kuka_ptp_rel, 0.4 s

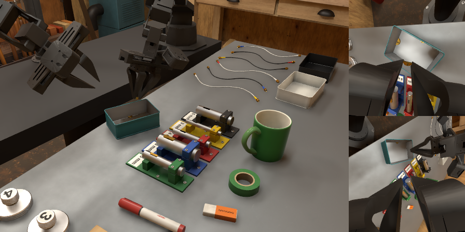R joints 31 -6 119 41 41 17, 364 -184 175, 21 63 -75, 13 74 66, 15. L joints 56 41 58 16 63 43, 357 -54 89, -3 -39 -92, 12 91 -39, 15. Camera 885 -531 476, -55 64 -54, 76 65 1

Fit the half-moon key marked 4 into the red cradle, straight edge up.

R: PTP_REL {A1 7.30, A2 11.82, A3 -14.73, A4 -5.05, A5 4.72, A6 3.47}
L: PTP_REL {A1 -1.88, A2 -3.31, A3 6.36, A4 8.24, A5 -6.94, A6 27.84}
L: GRIP(11.7)
